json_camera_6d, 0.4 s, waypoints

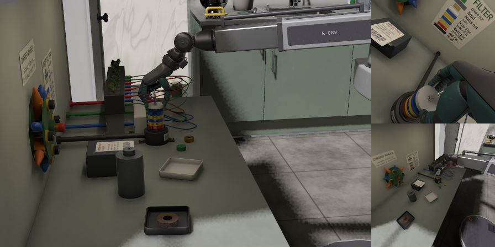R -106 -70 1835, 2 94 33, -100 5 -8, 45, tips 15 15 122, 24 75 123, 6 74 123, -8 29 65, -16 31 56. Camera 1486, -2 -94 -33
{"arm": {"position": [-0.106, -0.070, 1.835], "rotation": [0.095, 0.331, -0.939, -0.995, 0.050, -0.083], "gripper": 0.045, "thumb": [0.015, 0.015, 0.122], "index": [0.024, 0.075, 0.123], "middle": [0.006, 0.074, 0.123], "ring": [-0.008, 0.029, 0.065], "little": [-0.016, 0.031, 0.056]}}

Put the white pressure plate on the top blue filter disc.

{"arm": {"position": [-0.106, -0.061, 1.839], "rotation": [0.095, 0.332, -0.939, -0.995, 0.050, -0.083], "gripper": 0.031, "thumb": [0.015, 0.020, 0.122], "index": [0.024, 0.073, 0.123], "middle": [0.006, 0.071, 0.123], "ring": [-0.008, 0.029, 0.063], "little": [-0.017, 0.031, 0.058]}}
